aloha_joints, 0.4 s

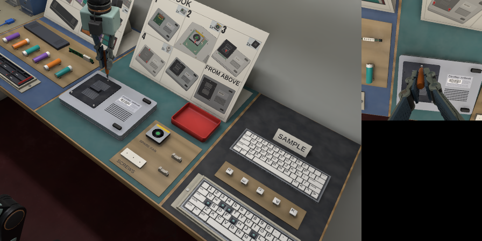R joints 7 41 17 91 -15 49 -9, 574 40 108, 1 0 -100, 42 -91 1, 11. Torso joints 370. Base. Camera 21 -596 739, 59 35 -73, 59 -80 9
[0.130, 0.723, 0.292, 1.597, -0.262, 0.851, -0.164, 0.08, 0.370, 0.000, 0.000, 0.000]

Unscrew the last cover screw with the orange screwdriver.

[0.307, 0.790, 0.542, 1.577, -0.470, 0.909, -1.001, 0.04, 0.370, 0.000, 0.000, 0.000]
